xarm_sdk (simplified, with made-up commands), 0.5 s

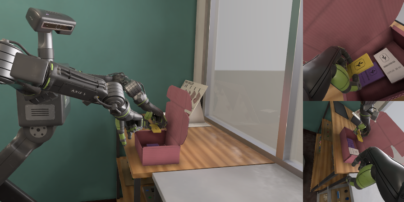R 334 -301 154, 9 14 -99, 49 86 17, 18, tips 15 24 124, 15 70 125, 6 44 75, -10 40 66, -21 39 59. L 495 -32 101, 0 0 -100, -100 0 0, 19, tips 17 -23 107, 17 -69 108, 7 -45 62, -10 -43 56, -22 -42 51. Base. Camera 245 -1168 444, 20 97 -17, 98 -20 2
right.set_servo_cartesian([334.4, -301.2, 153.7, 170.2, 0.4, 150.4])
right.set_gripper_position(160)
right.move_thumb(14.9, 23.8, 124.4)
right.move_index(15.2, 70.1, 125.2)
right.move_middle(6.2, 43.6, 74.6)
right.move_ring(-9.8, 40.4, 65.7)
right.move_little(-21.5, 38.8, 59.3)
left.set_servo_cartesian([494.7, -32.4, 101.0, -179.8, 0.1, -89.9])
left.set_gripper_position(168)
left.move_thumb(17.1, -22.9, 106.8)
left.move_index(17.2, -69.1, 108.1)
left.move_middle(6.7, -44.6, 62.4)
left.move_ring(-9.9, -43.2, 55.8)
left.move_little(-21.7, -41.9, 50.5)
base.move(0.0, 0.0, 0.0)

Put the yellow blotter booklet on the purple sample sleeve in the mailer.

right.set_servo_cartesian([334.4, -302.1, 153.2, 170.1, 0.3, 150.4])
right.set_gripper_position(157)
right.move_thumb(14.8, 23.8, 124.4)
right.move_index(14.9, 70.1, 125.2)
right.move_middle(5.9, 43.8, 74.7)
right.move_little(-21.2, 38.8, 59.5)
left.set_servo_cartesian([494.3, -32.4, 30.8, -179.7, 0.1, -90.0])
left.set_gripper_position(31)
left.move_thumb(17.8, -29.4, 104.9)
left.move_index(18.3, -61.4, 105.4)
left.move_middle(6.7, -44.7, 62.4)
left.move_ring(-10.0, -43.4, 55.6)
left.move_little(-21.4, -41.9, 50.5)
base.move(0.0, -0.1, 0.0)
